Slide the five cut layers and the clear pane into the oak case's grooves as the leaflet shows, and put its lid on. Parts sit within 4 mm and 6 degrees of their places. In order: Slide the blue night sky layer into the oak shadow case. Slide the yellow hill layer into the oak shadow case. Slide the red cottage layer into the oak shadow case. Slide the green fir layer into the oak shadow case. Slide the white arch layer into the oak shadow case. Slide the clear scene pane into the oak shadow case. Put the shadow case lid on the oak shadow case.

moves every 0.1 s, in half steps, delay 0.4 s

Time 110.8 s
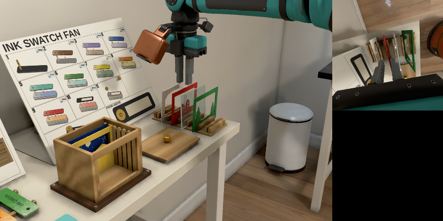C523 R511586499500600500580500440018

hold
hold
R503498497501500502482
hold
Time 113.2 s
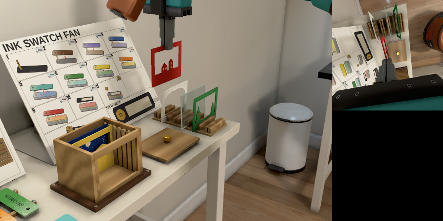C523 R497558478499600499580501440001

R423496371495498504500
R425498373
R424500376495500504500
R431504384
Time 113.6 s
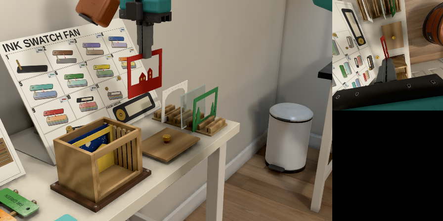C523 R485558458498600497580500440001

R438512396497500503500
R455522420497500503500
R471526449
R487520475
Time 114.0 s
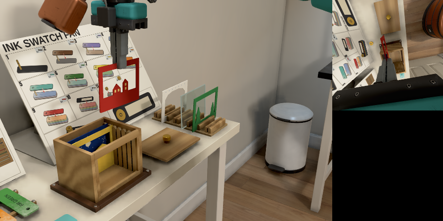C523 R473558439496600496580500440001

R496510488
hold
hold
hold
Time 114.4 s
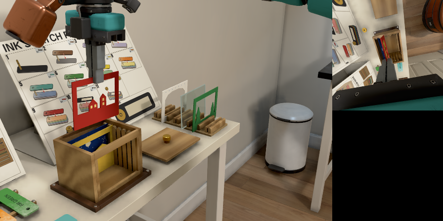C523 R464561425496600495580500440001

hold
hold
hold
R506496501
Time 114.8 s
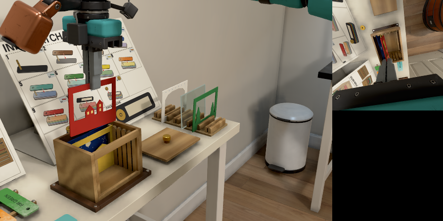C523 R463563423495600494580500440001

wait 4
R503504500
R504510502
R505516503
R507518505
R505518503
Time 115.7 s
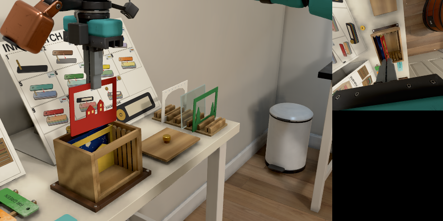C523 R464563423495600494580500440001

R503520500503500497500
R498528494508500494500
R494542489514500491500
R494560489514500491500
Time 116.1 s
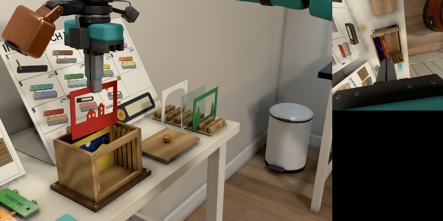C523 R464565424495600494580500440001

R499576493
R503586497
R503588497
R503574497
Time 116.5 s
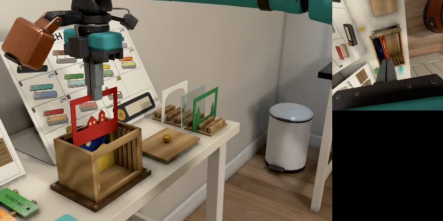C523 R463570423497600497580500440001

R503558497
R503536500
R504522499
R503510500
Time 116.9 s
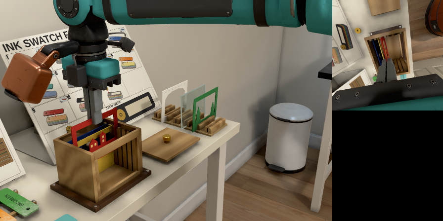C523 R463582423500600501580500440001

hold
hold
hold
R502496499500500500510
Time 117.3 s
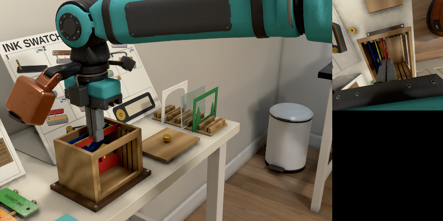C523 R463591423500600501580501440001

R502496499500500500506
R502494499
R503480500
R503462500
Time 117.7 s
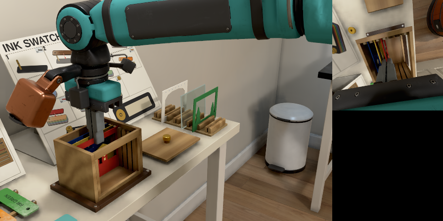C523 R463591423500600501580501440001

R509438505
R517426515
R541438541
R567458569500500500514
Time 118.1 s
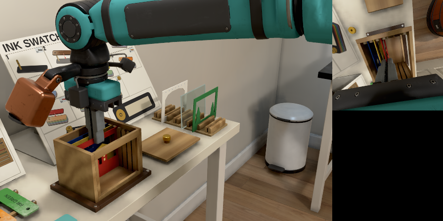C523 R463590423500600501580500440004

R589480593
R600490604
R602494605
R603494607
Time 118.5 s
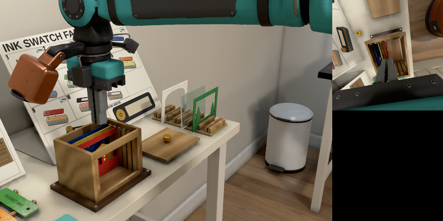C523 R466581426500600501580501440004

R603498607
R603498607
R603498607
R603496607
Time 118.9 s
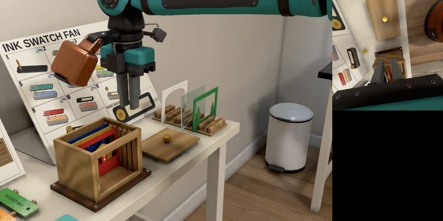C523 R480579442500600500580501440018

R603496607
R603496607
R603496607
R602498605
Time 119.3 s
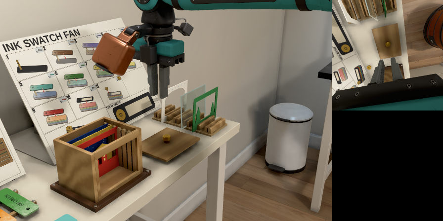C523 R496579458500600500580501440018

R594510596
R580524582
R557536557
R535538533
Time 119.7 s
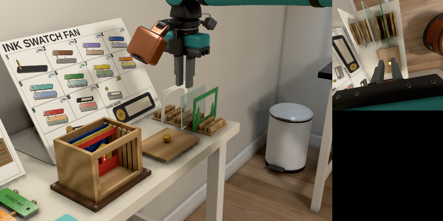C523 R511579475500600500580501440018

R517526515
hold
R503502500
R502500499
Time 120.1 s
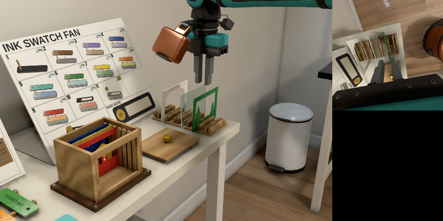C523 R523583488500600500580500440018

hold
hold
hold
hold
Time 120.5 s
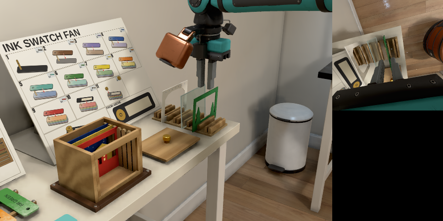C523 R524586489500600501580501440018

R500498497
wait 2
R500510497
R502522499
R502532499
R500532500
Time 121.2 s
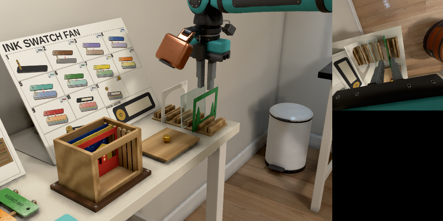C523 R524586489500600501580501440018

R502522499
hold
hold
R502498499500500500482
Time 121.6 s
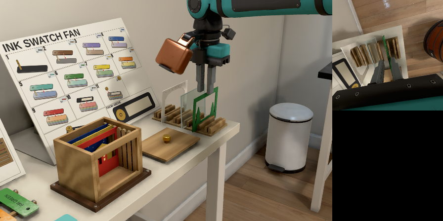C523 R524590489500600501580500440018

hold
hold
hold
R502494499
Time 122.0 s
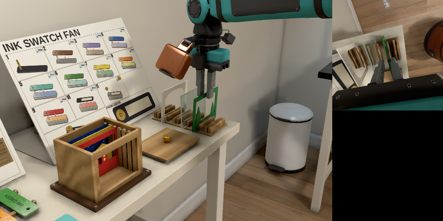C523 R524592489500600501580500440018

R502480499
R502458499
R502428499
R500400497
R499376496
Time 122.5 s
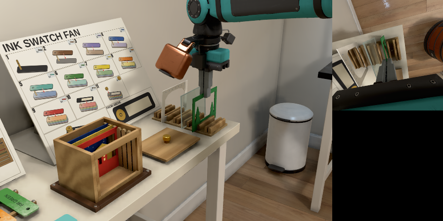C523 R524592489500600501580500440001

R494364489
R477368472498500501500
R457384447
R435418421
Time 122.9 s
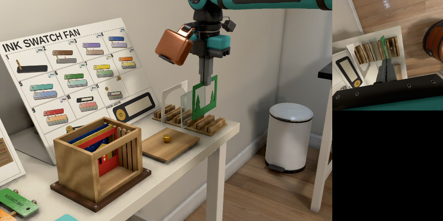C523 R524581489500600501580500440001

R419450401497500503500
R409476391
R406490388495500504500
R405496387
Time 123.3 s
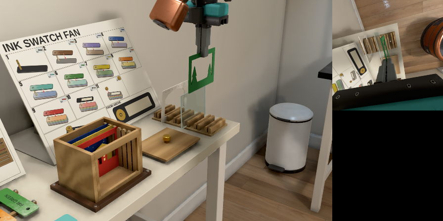C523 R520562484499600500580500440001

R405498387
R404498385497500503500
R404496385495500504500
R406496385
